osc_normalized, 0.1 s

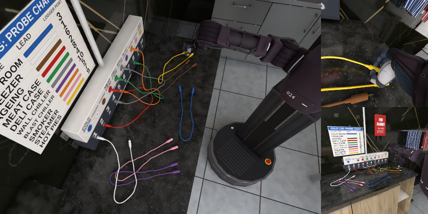R 160 -629 11, 29 -12 -95, -39 -92 0, 2, tips 15 28 89, 16 48 91, 5 38 53, -8 34 48, -18 35 43. Base. Camera 802 0 903, -28 -41 -87, -79 61 -3

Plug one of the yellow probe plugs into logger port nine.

[-0.084, 0.103, 0.017, 0.001, 0.000, -0.020, 1.00, 0.000, 0.000, 0.000, 0.000, 0.000, 0.000, 0.000, 0.000, 0.000, 0.000, 0.008, -0.007, -0.001, 0.006, -0.001, 0.000, 0.000, 0.000]
